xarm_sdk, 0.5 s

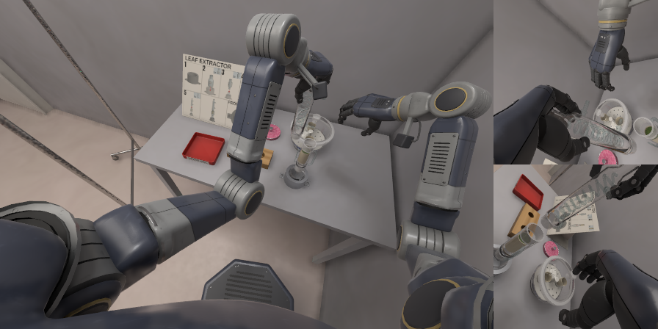R 572 -264 292, 33 -7 -94, 52 84 12, 60, tips 15 9 125, 21 85 125, 4 84 126, -12 85 121, -28 87 109. L 559 -95 399, 32 -4 -95, -58 78 -23, 33, tips 16 -21 124, 21 -70 126, 4 -69 126, -12 -63 121, -28 -65 109. Base. Camera 105 8 705, 56 8 -83, 14 -99 0
right.set_servo_cartesian([572.4, -263.7, 291.7, 172.5, 18.5, 145.8])
right.set_gripper_position(534)
right.move_thumb(14.9, 9.2, 124.7)
right.move_index(21.2, 84.7, 125.2)
right.move_middle(3.6, 84.2, 125.7)
right.move_ring(-12.5, 84.6, 121.3)
right.move_little(-27.6, 87.1, 109.4)
left.set_servo_cartesian([559.3, -94.8, 398.8, -166.2, 12.9, -140.2])
left.set_gripper_position(294)
left.move_thumb(16.0, -21.1, 124.4)
left.move_index(21.3, -69.6, 125.8)
left.move_middle(3.9, -68.8, 125.9)
left.move_ring(-12.3, -62.7, 121.4)
left.move_little(-27.8, -64.6, 108.9)
base.move(0.0, 0.0, 0.0)

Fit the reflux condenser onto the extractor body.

right.set_servo_cartesian([572.3, -263.8, 291.7, 172.5, 18.5, 145.8])
right.set_gripper_position(535)
right.move_thumb(15.0, 9.3, 124.7)
right.move_index(21.1, 85.1, 125.8)
right.move_middle(3.7, 84.4, 125.8)
right.move_ring(-12.4, 84.6, 121.1)
right.move_little(-27.5, 87.0, 109.4)
left.set_servo_cartesian([527.8, -140.5, 425.2, -166.1, 12.9, -140.2])
left.set_gripper_position(163)
left.move_thumb(17.0, -48.1, 116.4)
left.move_index(20.3, -53.2, 121.6)
left.move_middle(4.6, -58.7, 122.7)
left.move_ring(-12.3, -63.4, 121.4)
left.move_little(-27.6, -65.1, 108.9)
base.move(-0.1, 0.0, 0.0)
